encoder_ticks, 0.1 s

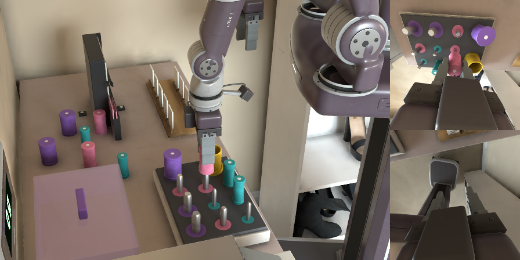R joints -20 -7 28 134 0 25 0, 258 -114 1021, -1 0 -100, 34 -94 0, 56. L joints 13 10 49 104 0 18 0, 345 253 921, -1 0 -100, 21 -98 0, 33. Torso joints 760. Base. Camera 311 1203 1616, 5 -83 -56, -100 -6 0
1815,1965,2368,3577,2050,2336,2050,56,2191,2161,2601,3232,2046,2256,2046,33,760,0,0,2048

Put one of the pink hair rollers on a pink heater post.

1815,1965,2368,3577,2050,2336,2050,56,2191,2202,2621,3207,2045,2216,2047,23,760,0,0,2048
